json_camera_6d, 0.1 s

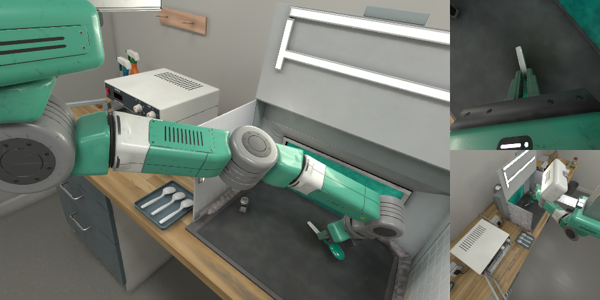R 291 249 778, -30 45 84, 90 -16 40, 10. Camera 645, 10 -83 -54
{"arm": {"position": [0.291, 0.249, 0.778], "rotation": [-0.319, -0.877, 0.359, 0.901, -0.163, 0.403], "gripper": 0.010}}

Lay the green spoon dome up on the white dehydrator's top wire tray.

{"arm": {"position": [0.292, 0.231, 0.767], "rotation": [-0.320, -0.876, 0.361, 0.900, -0.162, 0.405], "gripper": 0.007}}
